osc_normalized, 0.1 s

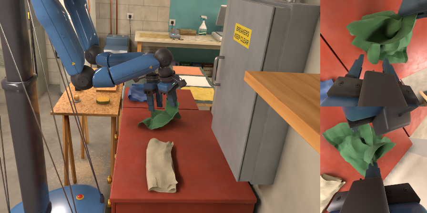R 575 -131 1041, 28 20 -94, 62 71 33, 2. L 504 -41 982, 14 -14 -98, -61 -79 2, 57. Base. Camera 418 -1292 1530, 8 91 -40, 100 -6 6

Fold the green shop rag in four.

[0.000, 0.000, 0.000, 0.000, 0.000, 0.000, 1.00, -0.004, 0.003, -0.038, 0.000, 0.000, 0.000, -0.21, 0.000, 0.000, 0.000]
